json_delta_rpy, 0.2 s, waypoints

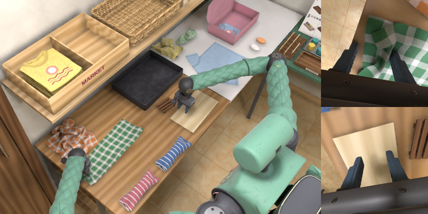R 639 -288 917, 0 0 -100, 100 9 0, 43. L 773 358 814, 1 -1 -100, 28 -96 1, 60. Base. Camera -25 700 2474, 39 -46 -80, -73 -68 4

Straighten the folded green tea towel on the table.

{"right": {"position": {"x": 0.0, "y": -0.1, "z": 0.0}}, "left": {"position": {"x": -2.0, "y": 17.0, "z": -1.4}, "rotation": {"roll": 0.4, "pitch": 0.2, "yaw": 0.0}}}
